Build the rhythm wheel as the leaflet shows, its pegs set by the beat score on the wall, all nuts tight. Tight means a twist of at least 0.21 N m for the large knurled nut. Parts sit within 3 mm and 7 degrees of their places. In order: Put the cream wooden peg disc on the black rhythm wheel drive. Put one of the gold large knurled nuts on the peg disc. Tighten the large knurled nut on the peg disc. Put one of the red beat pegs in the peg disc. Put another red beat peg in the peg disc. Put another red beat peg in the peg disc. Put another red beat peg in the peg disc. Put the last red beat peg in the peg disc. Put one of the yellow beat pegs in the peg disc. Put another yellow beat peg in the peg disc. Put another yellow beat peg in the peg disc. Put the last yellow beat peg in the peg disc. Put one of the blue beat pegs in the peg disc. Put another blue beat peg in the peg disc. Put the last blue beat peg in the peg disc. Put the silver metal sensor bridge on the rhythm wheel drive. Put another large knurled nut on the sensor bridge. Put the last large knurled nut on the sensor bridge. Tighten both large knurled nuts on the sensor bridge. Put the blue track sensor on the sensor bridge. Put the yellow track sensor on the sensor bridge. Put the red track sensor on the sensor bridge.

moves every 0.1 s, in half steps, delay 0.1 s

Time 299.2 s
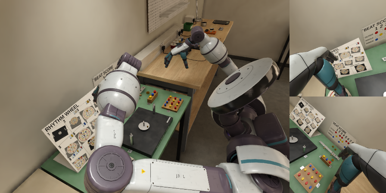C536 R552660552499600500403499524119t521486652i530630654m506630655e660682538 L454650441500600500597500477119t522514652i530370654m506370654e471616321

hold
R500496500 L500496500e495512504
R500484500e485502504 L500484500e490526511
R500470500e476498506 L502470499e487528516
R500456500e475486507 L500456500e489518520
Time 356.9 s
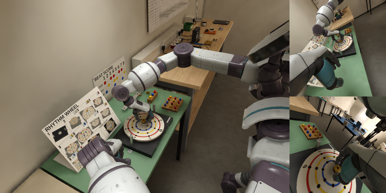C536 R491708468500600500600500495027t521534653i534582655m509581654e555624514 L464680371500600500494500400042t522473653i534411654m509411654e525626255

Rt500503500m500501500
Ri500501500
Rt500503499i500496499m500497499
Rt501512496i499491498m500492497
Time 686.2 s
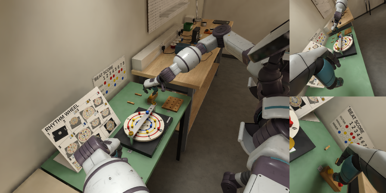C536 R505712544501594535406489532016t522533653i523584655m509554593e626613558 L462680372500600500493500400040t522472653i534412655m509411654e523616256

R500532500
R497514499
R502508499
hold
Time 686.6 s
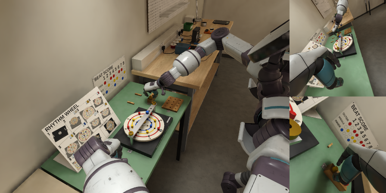C536 R505718545501594535406489532016t522533653i523584655m509554593e625618558 L462681372500600500493500400040t522472653i534412655m509411654e523617256

R500500500
hold
hold
hold
R498502501t499503500i500496500
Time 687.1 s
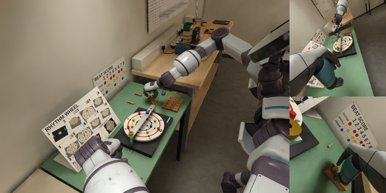C536 R505719545501594535406489531016t522533653i523584655m509554593e625618558 L462681372500600500493500400040t522472653i534412655m509411654e523617256

R496504500t500504500i501495500
R496504500t500504500i501495500
Rt500504500i501495500
Rt500504500i500495500
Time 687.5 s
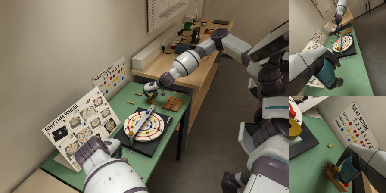C536 R504719545501594535406489532010t521536653i524579655m509554593e624618558 L462681372500600500493500400040t522472653i534412655m509411654e523617256

Ri500495500
Rt500499500i500495500
R498500501t500501500i500499500
R498494501t501507498i501494498m500500499
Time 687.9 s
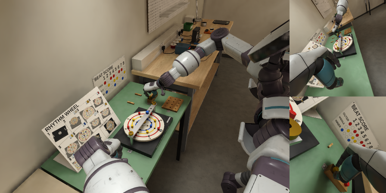C536 R504719545501594535406489531007t521537653i524574655m509554593e624618558 L463681372500600500493500400040t522472653i534412655m509411654e523617256

R500488500t502513496i502490496m500499496
R500478500t501516496i502487496e503484501
R500470500i502488496m500500496e504480500
R501454497i502487496m500500496e509476501
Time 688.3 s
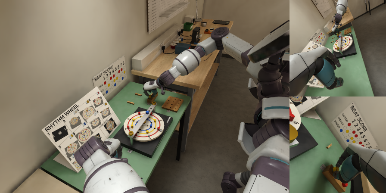C536 R504716545501594535406489531004t521539653i524573655m509553589e624617558 L463681372500600500493500400040t522472653i534412655m509411654e523617256

R499438494t502513496m500500496e513470501
R502440473m500500496e504468498
R497436451
R494442426m500500496
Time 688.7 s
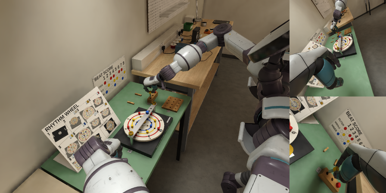C536 R504704541500594535406489531004t521540653i524573655m509554584e626611558 L463680372500600500493500400040t522472653i534412655m509411654e523617256

R494448411e462474488
R495456402m500500496e452472484
R494460400e446472482
R493462398m500501498e438476477
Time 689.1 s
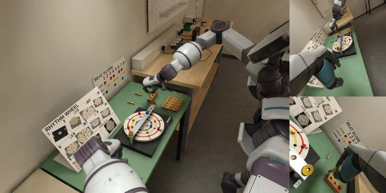C536 R503694523500594535406489531004t521539653i524573655m509554580e620606556 L462681371500600500493500400040t522472653i534412655m509411654e523617256

R495474398501500497500e432482475
R492474397e429480472
R491476397e427478468
R496488404e429486467
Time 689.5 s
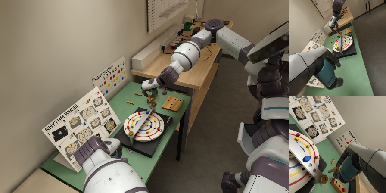C536 R502688502501594535406489531004t521540653i524573655m509555579e607601551 L462680372500600500493500400040t522472653i534412655m509411654e523617256

R496490415
R498502434
R497512451
R497516473
